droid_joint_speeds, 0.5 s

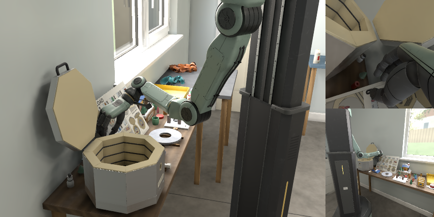R joints 77 18 81 54 -91 -92, 378 -456 154, 32 -9 -94, 91 30 29, 28, tips 19 33 149, 30 79 150, 8 80 149, -14 48 80. Torso joints 721. Base. Camera 834 891 846, -44 -81 -38, -88 47 1

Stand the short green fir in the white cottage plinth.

[-0.09, -0.06, 0.03, -0.03, 0.08, 0.06, 0.71, 0.001, -0.005, 0.001, 0.000, 0.005, 0.000, 0.001, 0.008, 0.001, 0.000, 0.000, 0.000, 0.000, 0.000, 0.000, 0.000]
